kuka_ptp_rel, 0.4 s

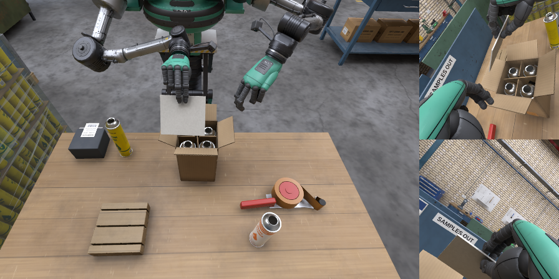R joints 53 24 -75 123 -22 -93 75, 477 18 380, 69 0 -72, 72 -1 69, 0, tips 15 40 124, 23 54 125, 6 53 125, -10 43 56, -22 42 51. L joints 53 68 -44 113 88 -68 -10, 455 217 356, 0 -1 -100, -66 75 0, 57, tips 15 -11 125, 24 -83 126, 6 -83 125, -10 -40 66, -22 -39 60. Torso joints 374. Base. Camera 946 72 784, -62 4 -78, 2 100 3

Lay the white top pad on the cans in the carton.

R: PTP_REL {A1 -1.58, A2 -5.17, A3 -7.07, A4 -2.14, A5 -9.93, A6 -3.96, A7 3.06}
L: PTP_REL {A1 0.01, A2 0.04, A3 0.04, A4 -0.04, A5 0.08, A6 -0.02, A7 -0.07}
L: GRIP(57.3)
